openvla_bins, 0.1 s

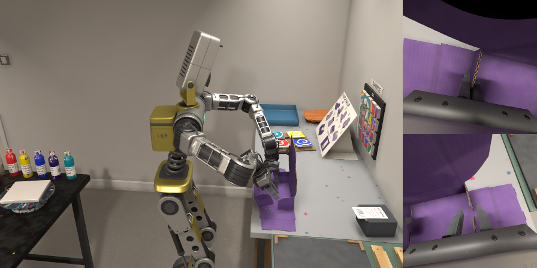R 324 261 1581, 59 76 25, -12 40 -91, 30. L 376 231 1808, 25 90 36, -13 40 -91, 3. Base. Camera 961, -3 -92 -40

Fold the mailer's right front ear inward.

128 133 130 128 128 128 70 128 128 128 128 128 128 12 128 128 128
